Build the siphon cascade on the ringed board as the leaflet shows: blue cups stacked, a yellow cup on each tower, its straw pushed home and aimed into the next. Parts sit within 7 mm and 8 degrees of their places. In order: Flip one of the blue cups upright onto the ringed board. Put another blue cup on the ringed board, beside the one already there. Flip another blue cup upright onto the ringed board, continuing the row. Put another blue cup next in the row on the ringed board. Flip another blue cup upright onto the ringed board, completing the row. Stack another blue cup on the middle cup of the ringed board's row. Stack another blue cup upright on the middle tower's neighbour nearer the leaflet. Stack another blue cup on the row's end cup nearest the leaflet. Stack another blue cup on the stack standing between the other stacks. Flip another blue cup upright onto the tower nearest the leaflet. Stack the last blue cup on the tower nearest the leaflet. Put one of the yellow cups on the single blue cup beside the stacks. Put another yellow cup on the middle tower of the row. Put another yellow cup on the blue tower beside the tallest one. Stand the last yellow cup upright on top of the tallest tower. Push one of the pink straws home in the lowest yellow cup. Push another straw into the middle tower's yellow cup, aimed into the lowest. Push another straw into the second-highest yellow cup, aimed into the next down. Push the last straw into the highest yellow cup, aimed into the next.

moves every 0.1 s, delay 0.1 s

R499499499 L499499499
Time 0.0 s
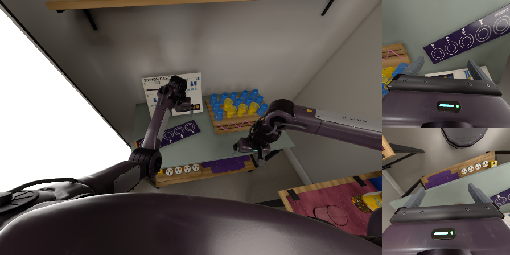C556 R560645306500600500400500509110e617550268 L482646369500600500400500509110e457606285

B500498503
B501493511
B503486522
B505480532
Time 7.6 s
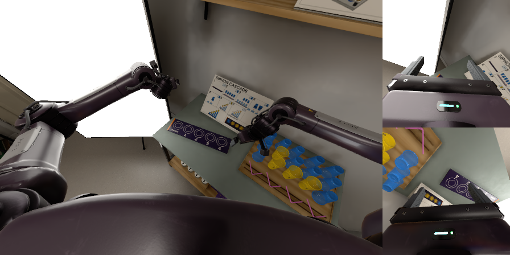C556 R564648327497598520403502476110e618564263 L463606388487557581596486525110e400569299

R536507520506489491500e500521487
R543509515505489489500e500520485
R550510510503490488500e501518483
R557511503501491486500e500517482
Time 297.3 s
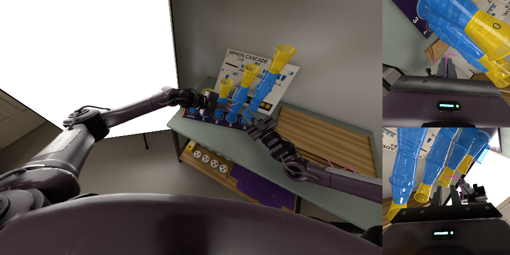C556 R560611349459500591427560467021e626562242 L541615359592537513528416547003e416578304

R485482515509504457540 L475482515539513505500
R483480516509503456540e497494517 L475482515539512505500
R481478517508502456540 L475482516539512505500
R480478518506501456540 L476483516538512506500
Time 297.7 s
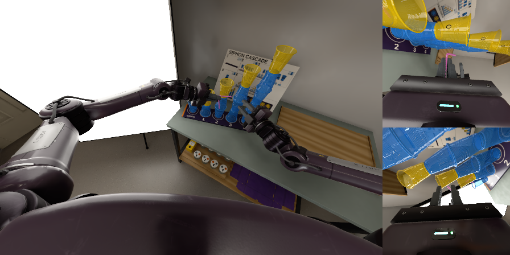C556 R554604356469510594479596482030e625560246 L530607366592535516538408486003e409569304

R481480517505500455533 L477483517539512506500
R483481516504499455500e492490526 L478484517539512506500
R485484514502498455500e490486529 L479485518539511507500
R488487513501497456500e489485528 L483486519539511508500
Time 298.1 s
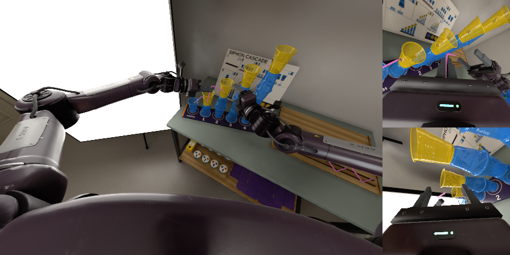C556 R546595364480521596545589490078e623557256 L520600374592533520537437431003e404561304

R491490510500496456500 L487487522539511508500
R495494508499495456500 L492490524539511508500
R497496507498494459500 L497493524537510508500
R497499506497494463500 L502498521533508508500
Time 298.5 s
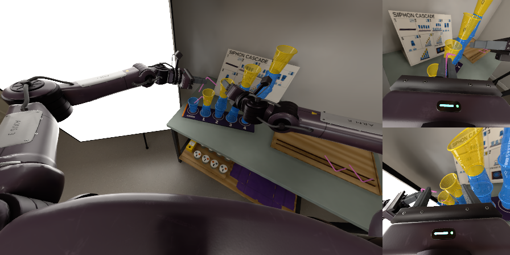C556 R542591369492530595591540495078e618550266 L515595384592531523527492404003e405555305

R498501506497495473500e487489518 L506502514524505506500
R499503508498497486500 L508506504511502502500
R499504507499499495500 L507506498
L503504497500500500500
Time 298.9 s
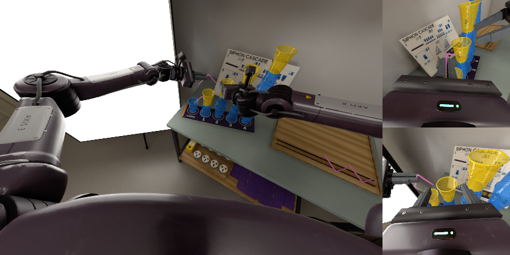C556 R541592372499536593600500501078e614546273 L517596390592530526518528406003e411554308

hold
R500499499 L500499498
R500499499
hold
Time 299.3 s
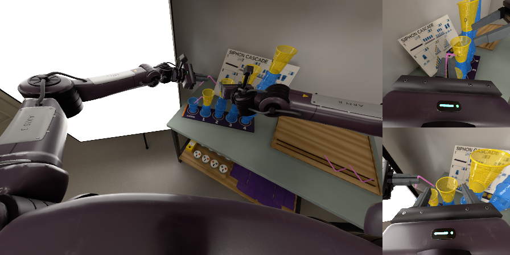C556 R541593373499536593600499501078e613546274 L518597390592530526518528406003e411554308

hold
R500500498 L500499498
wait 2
R500499499
hold
R500499500
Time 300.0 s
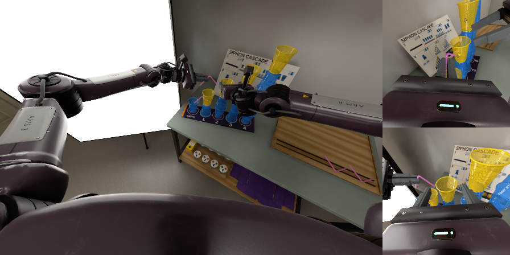C556 R541593373499536593600500501078e613546274 L518597390592530526518528406003e411554308

R500501505
R499505511499500500500
R499509517
R499510520
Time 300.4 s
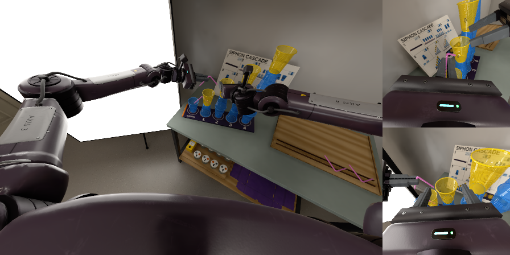C556 R542594376499537593600500501078e612547275 L518597390592530526518528406003e411554308

R499509517
R499506513
R499502507
R500500503
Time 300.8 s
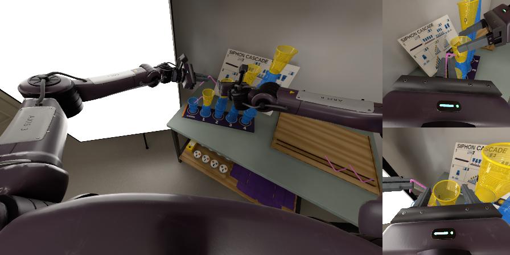C556 R541598384499537593600500501078e608548279 L518597389592530526518528406003e411554308

hold
R500500499
R500500499500500500497
R500499499500500500496
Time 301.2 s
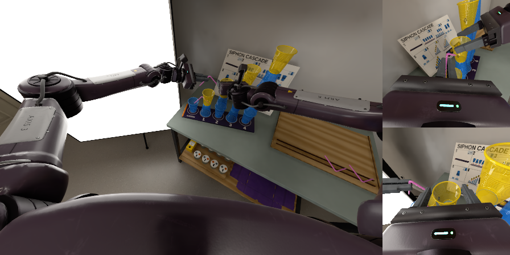C556 R541599385499537593600500501078e608548280 L518597389592530526518528406003e411554308

hold
hold
R499499498500500500497
hold
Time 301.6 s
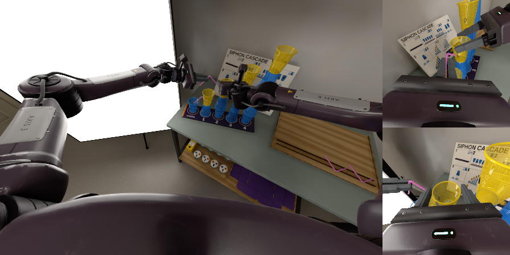C556 R541599385499537593600500501074e608548280 L518597389592530526518528406003e411554308

R500499499500500500497
hold
hold
hold
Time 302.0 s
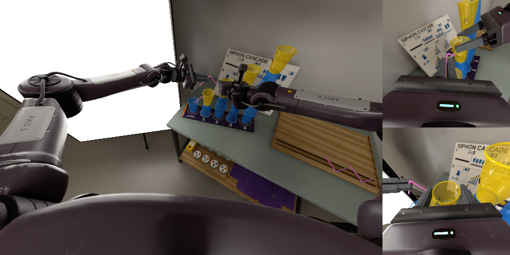C556 R541599385499537593600500501068e608548280 L518597389592530526518528406003e411554308

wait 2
L501500499500501500500
L502502499
L504504499499501500500
L504504499499502500500
